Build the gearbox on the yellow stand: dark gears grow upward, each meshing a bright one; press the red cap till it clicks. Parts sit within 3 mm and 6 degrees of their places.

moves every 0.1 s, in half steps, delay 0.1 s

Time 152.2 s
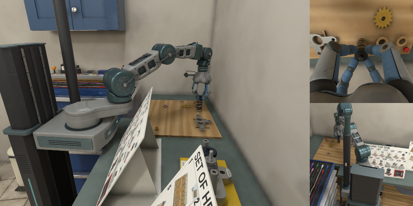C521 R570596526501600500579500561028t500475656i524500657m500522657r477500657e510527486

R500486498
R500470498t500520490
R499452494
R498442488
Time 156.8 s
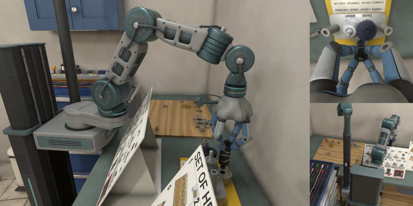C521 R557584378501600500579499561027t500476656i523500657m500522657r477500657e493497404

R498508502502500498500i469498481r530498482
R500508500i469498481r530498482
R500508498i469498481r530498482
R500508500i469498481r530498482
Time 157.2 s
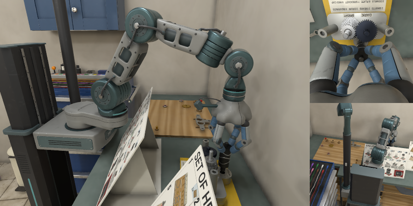C521 R557586378502600501579498561027t500476656i523500657m500522657r477500657e493497403

R500508502i469498480r530498482
R498508500i468498480r530498482
R498510500i469498481r530498482
R500510500i469498481r530498482
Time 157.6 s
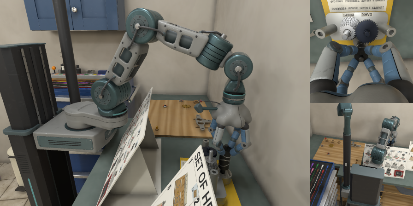C521 R557589378502600501579498561027t500476656i523500657m500522657r477500657e493498403

R500510500i469498481r530498482
R500508500i469498481r530498482
R500508500i469498481r530497482
R500508500i469497481r530497482
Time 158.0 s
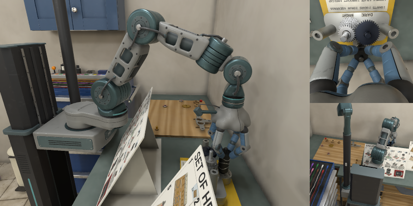C521 R557591378502600501579498561027t500476656i523500657m500522657r477500657e494498403

R498508500i469497481r530497482
R498506500i469497481r530497482
Ri469497481r530497482
Ri469497481r530497482
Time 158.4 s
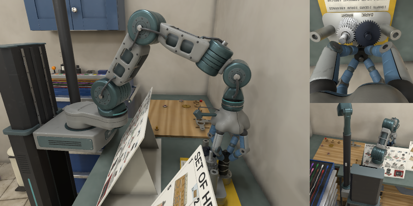C521 R557593378502600501579498561027t500476656i523500657m500522657r477500657e495499403

Ri469497481r530497482
Ri469497481r530497482
R500500500t500512495i478498489m500479489r521498490
R500498500t500503499i495499498m500495498r505499498
R500494500t500499500i501500500m500501500r499500500
R500486500m500501500
R498472502
R498454509
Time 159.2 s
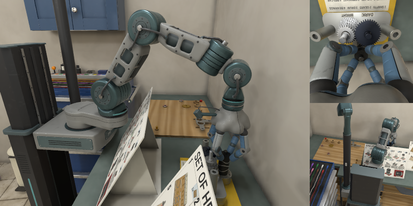C521 R557591378502600501579498561031t500474656i525500657m500524658r475500657e494498403

R498448523i501500500m500502500r498500500
R499462547500502500500t500500501m500503500
R498482572500504500500t500499501i502500500
R496500593500506502500
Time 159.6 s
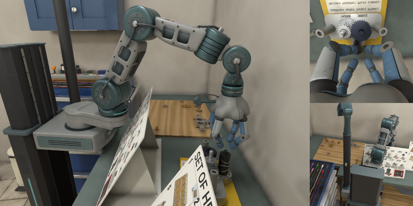C521 R557583385503600500580498560032t500475657i526500657m500526657r474500657e490494409

R494510605500508502500r499500500
R495514609498508502500t500499500
R495514609498508502500
R495514609500508502500
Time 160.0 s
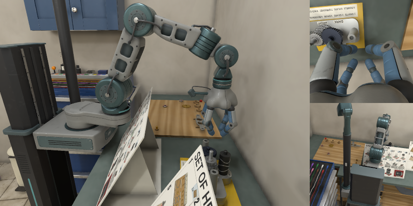C521 R556585408501600500583499556034t500474657i527500657m500527657r473500657e489492420

R495514609500510502500
R493514609500510502500
R493514609502510500500
R495514607502510500500
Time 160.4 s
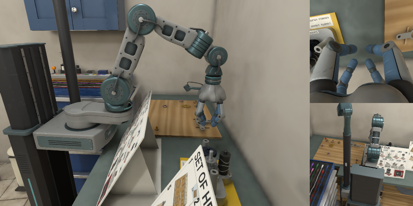C521 R555588431500600499587500549034t500473657i527500657m500527657r473500657e489492432

R495514607500512500500
R495514609500512500500
R495514609500510500500
R495514607502510500500
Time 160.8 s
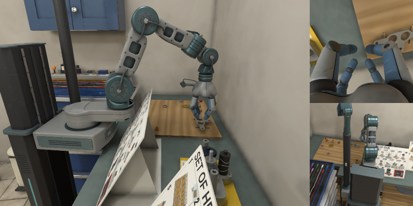C521 R554591454500600499591500542034t500473657i527500657m500527657r473500657e491493443

R495516607502512500500
R493514609500512500500
R495514609500512500500
R495514609502512500500
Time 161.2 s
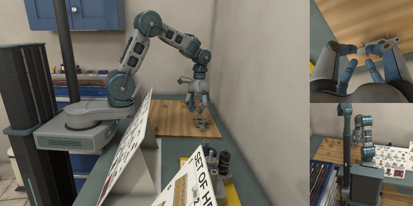C521 R553594478500600499594500533034t500473657i527500657m500527657r473500657e494496456

R495514607502512500500
R495514607504512497500
R493516607505512497500
R493514607505512497500
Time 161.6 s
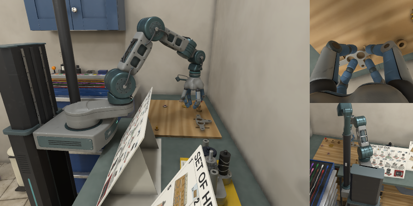C521 R552597501501600501597499525034t500473657i527500657m500527657r473500657e496500470

R495514607507510495500
R495514607509510494500
R493514607509510494500
R495514607509510494500
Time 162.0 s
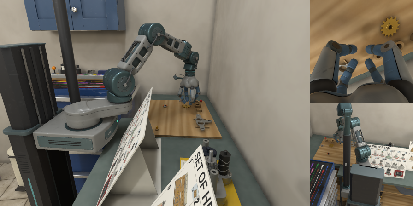C521 R551600524504600505599495516034t500473657i527500657m500527657r473500657e496506482

R495516607509508494500
R495514607507508495500
R495514607507508495500
R493514607507508495500
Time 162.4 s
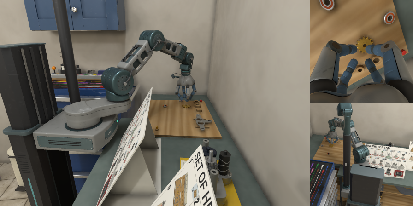C521 R550603548508599510599491509035t500473657i527500657m500527657r473500657e496515496

R495514601505508495500
R497514588
R497516570502502498500
R499516545
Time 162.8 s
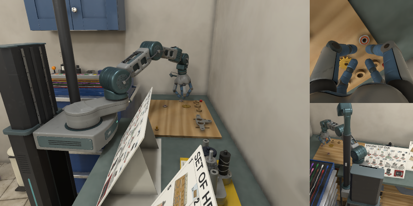C521 R549607568511599512599489505035t500473657i527500657m500527657r473500657e495530509

R501512524502502500500
hold
hold
R500500500
